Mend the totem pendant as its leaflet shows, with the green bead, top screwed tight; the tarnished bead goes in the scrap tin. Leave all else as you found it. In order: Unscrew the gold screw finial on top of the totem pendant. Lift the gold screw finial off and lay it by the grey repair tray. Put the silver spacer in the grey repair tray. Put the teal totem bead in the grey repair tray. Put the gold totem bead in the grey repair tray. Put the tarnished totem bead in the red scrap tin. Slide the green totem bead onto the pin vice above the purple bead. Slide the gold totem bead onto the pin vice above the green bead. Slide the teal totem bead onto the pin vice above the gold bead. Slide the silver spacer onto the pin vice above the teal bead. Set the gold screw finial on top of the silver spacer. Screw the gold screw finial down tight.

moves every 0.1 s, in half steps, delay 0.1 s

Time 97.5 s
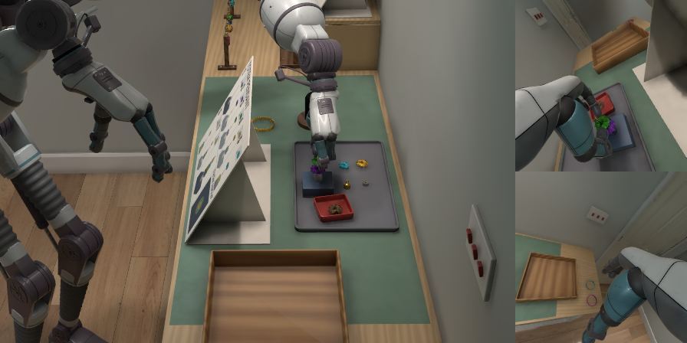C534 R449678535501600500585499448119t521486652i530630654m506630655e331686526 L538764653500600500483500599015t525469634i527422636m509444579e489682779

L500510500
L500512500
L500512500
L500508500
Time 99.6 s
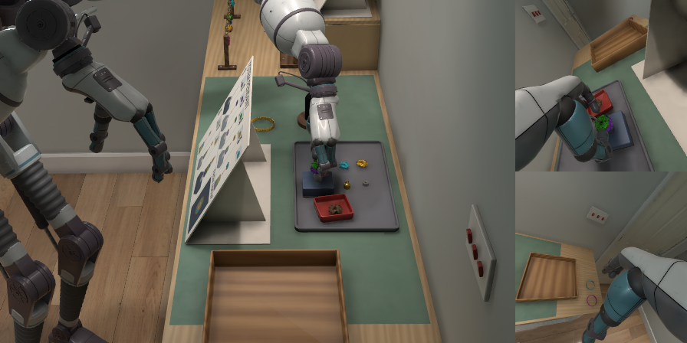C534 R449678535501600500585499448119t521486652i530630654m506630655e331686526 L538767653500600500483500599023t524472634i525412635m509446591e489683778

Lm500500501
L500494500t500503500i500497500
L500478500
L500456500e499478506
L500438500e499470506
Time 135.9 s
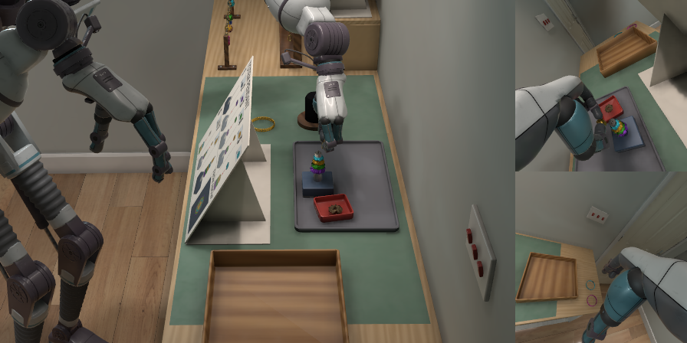C534 R449679535501600500585499448119t521486652i530630654m506630655e331685526 L542753654500600500483500599002t524460633i527429635m509445579e489667777

L488492496
L481500493
L478512492
L485512495e501496497
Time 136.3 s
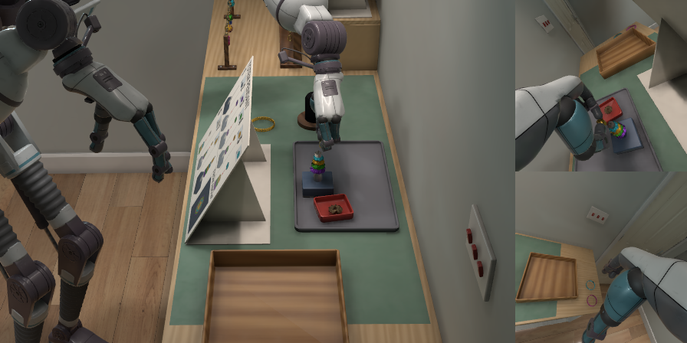C534 R449678535501600500585499448119t521486652i530630654m506630655e331686526 L539752653500600500483500599002t524460633i527429635m509445579e489667777

hold
hold
hold
hold
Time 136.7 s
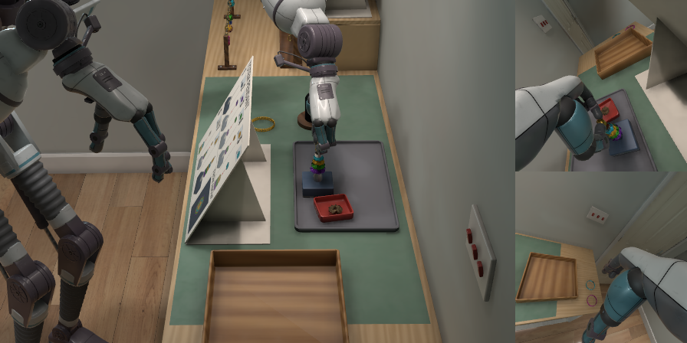C534 R449679535501600500585499448119t521486652i530630654m506630655e330685526 L538753653500600500483500599002t524460633i527429635m509445579e489666777

hold
L499500503
L499504503
L500506500
L500508500
L500506500
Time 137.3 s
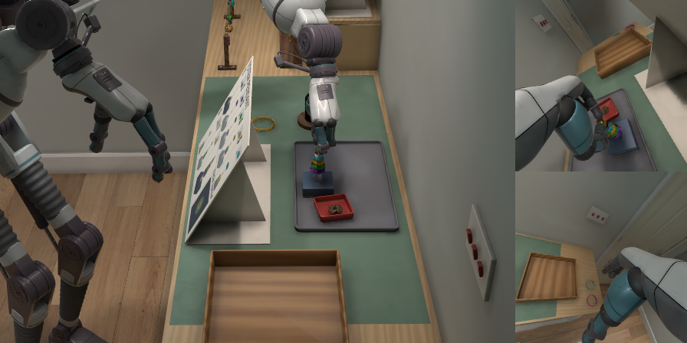C534 R449678535501600500585499448119t521486652i530630654m506630655e330685526 L538754653500600500483500599002t524460633i527429635m509445579e489666777

L500508500
L500510500
hold
L500500500t501494498
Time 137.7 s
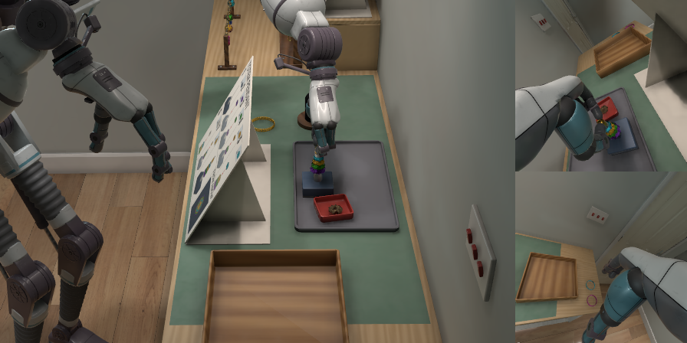C534 R449678535501600500585499448119t521486652i530630654m506630655e330685526 L538755653500600500483500599003t524460634i527430635m509445579e489667777

Li501506497
Lt501493498
hold
hold
hold
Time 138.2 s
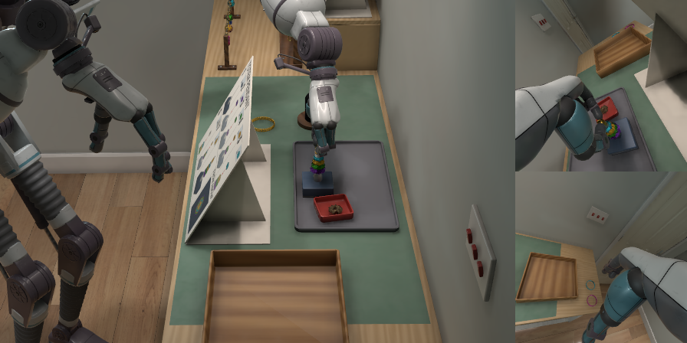C534 R449678535501600500585499448119t521486652i530630654m506630655e330685526 L538755653500600500483500599002t524460634i527430635m509445579e489667777

L499502498498512501500t500495498i501505497
L499502498498528501500t500497498i501503498
L501502497501548502500m500500502
L501502497501566502500t501496498i501504498
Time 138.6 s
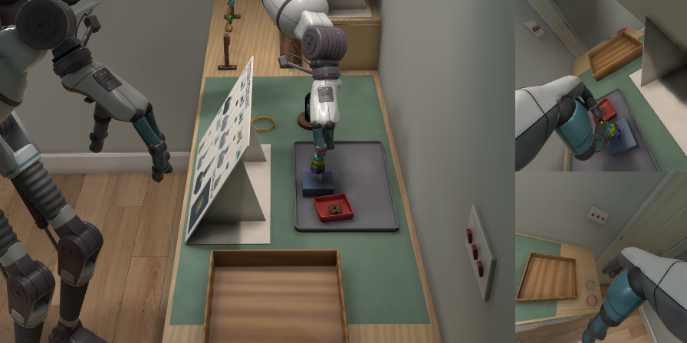C534 R449678535501600500585499448119t521486652i530630654m506630655e330685526 L537755653500600500501500600002t524460633i527429635m509445579e490672775

L500502496500580500500t501495498i501505497m500500501e518538443
L500502496500592500500t500495498i501506497m500500499
L498502497502602499500t500494498e524524397
L498502497503610501500i501507497
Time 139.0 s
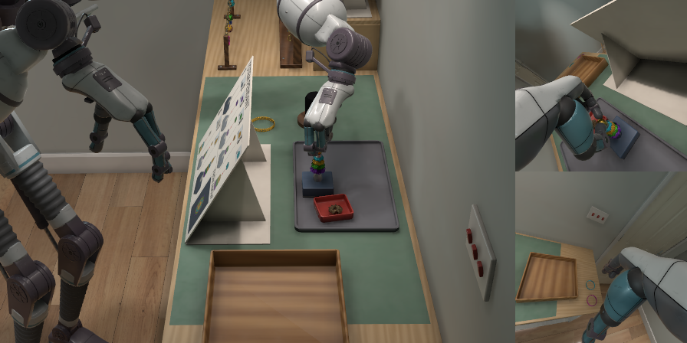C534 R449678535501600500585499448119t521486652i530630654m506630655e331686526 L537755652500600499552500585002t525459633i528429635m509445580e493678766

L498502497503616501500e518510362
L498502497504618502500m500499499
L499502498504618500500e505496368
L499502498504618500500
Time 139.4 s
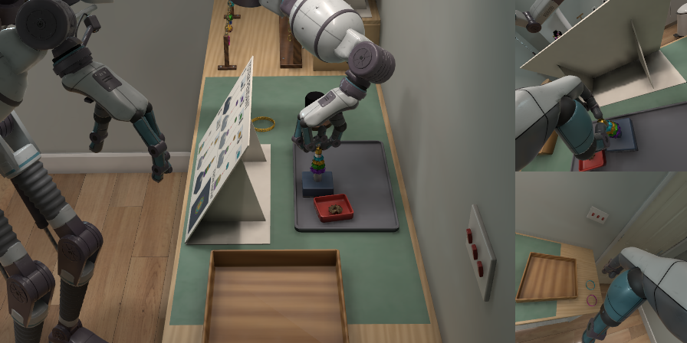C534 R449678535501600500585499448119t521486652i530630654m506630655e330685526 L536755652500600498598501521002t525459633i527429635m509444579e497681742

L500502500504620500500e493482404
L500502500504618500500
L501502502503604498500e497476452
L501502502503582498500
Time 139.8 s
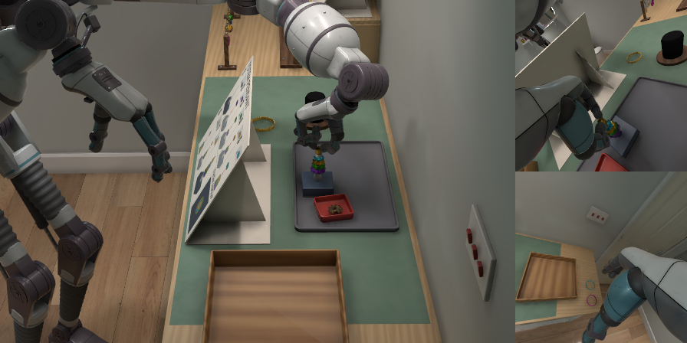C534 R449678535501600500585499448119t521486652i530630654m506630655e331685526 L535755653499600498581500442002t525458633i527429636m509444578e496678724

L504502500503552498500
L503502498
hold
hold
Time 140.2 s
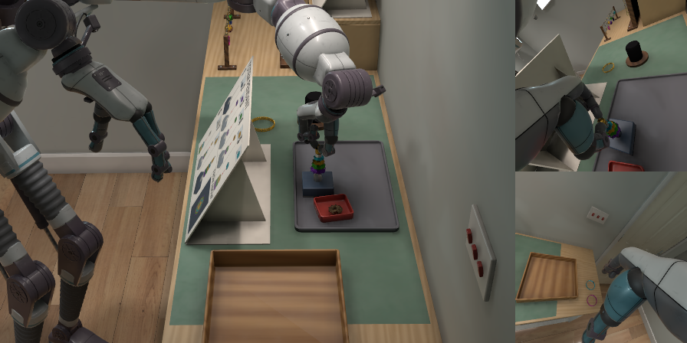C534 R449678535501600500585499448119t521486652i530630654m506630655e331685526 L535755653499600500560500420002t525458633i527429636m509444578e496676722

Lt499496498
L503504498t500498499i501504498
L503504498499498498500t501500500i500501500
L503504498499496498500t500501500i500499500
L505504497500492500500
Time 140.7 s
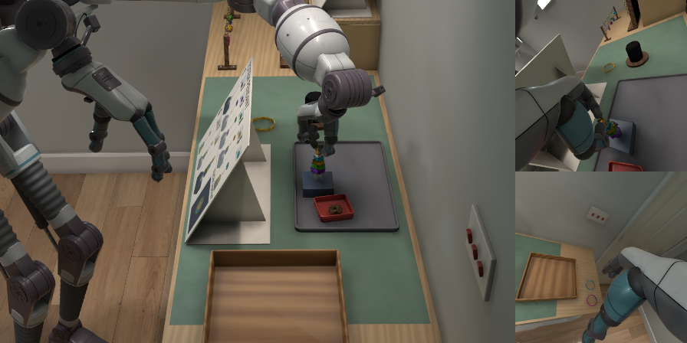C534 R449678535501600500585499448119t521486652i530630654m506630655e330685526 L535755653499600500561500420002t525458633i527428636m509444578e496676722

L504504495502474499500t500502500i500499500e498504494
L502504496502448499500t500503500i500498500
L502504496500416500500t500504500i499496500e503520515
L505504497500392500500t500502500
